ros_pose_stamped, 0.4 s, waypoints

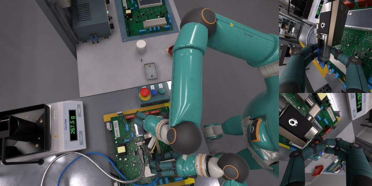R 548 -141 151, 30 -39 -87, 74 -49 47, 0, tips 0 -7 129, 12 7 130, -12 5 129. L 536 -10 120, 78 -21 -59, -62 -35 -70, 22, tips 0 20 145, 12 -18 146, -12 -20 146. Camera 571 -29 737, -4 -35 -93, -98 19 -3
right_pose: {position: {x: 0.5477, y: -0.1412, z: 0.1513}, orientation: {x: 0.860, y: 0.442, z: 0.048, w: 0.248}}
right_gripper: {position: 0.0000}
right_thumb: {thumb_x: 0.0000, thumb_y: -0.0071, thumb_z: 0.1291}
right_index: {index_x: 0.0115, index_y: 0.0066, index_z: 0.1303}
right_middle: {middle_x: -0.0115, middle_y: 0.0046, middle_z: 0.1294}
left_pose: {position: {x: 0.5363, y: -0.0103, z: 0.1199}, orientation: {x: -0.705, y: 0.544, z: -0.420, w: 0.173}}
left_gripper: {position: 0.0222}
left_thumb: {thumb_x: 0.0000, thumb_y: 0.0204, thumb_z: 0.1451}
left_index: {index_x: 0.0115, index_y: -0.0183, index_z: 0.1459}
left_middle: {middle_x: -0.0115, middle_y: -0.0195, middle_z: 0.1461}

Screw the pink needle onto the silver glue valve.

right_pose: {position: {x: 0.5465, y: -0.1413, z: 0.1497}, orientation: {x: 0.860, y: 0.443, z: 0.047, w: 0.248}}
right_thumb: {thumb_x: 0.0000, thumb_y: -0.0056, thumb_z: 0.1286}
right_index: {index_x: 0.0115, index_y: 0.0035, index_z: 0.1282}
right_middle: {middle_x: -0.0115, middle_y: 0.0052, middle_z: 0.1293}
left_pose: {position: {x: 0.5355, y: -0.0097, z: 0.1195}, orientation: {x: -0.708, y: 0.541, z: -0.420, w: 0.173}}
left_gripper: {position: 0.0076}
left_thumb: {thumb_x: 0.0000, thumb_y: -0.0078, thumb_z: 0.1311}
left_index: {index_x: 0.0115, index_y: 0.0002, index_z: 0.1390}
left_middle: {middle_x: -0.0115, middle_y: 0.0046, middle_z: 0.1350}
